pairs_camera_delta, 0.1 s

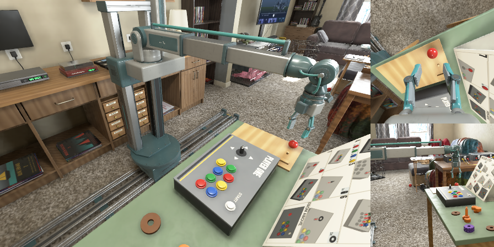R 437 25 692, 0 82 57, 41 52 -75, 50. Base. Camera 513, 1 -82 -57

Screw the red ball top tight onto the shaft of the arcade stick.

position x=+12 y=+13 z=+15 rotation rx=-0.4 ry=-2.0 rz=-0.7 | base forward=+0 left=+0 turn_left=+0.0
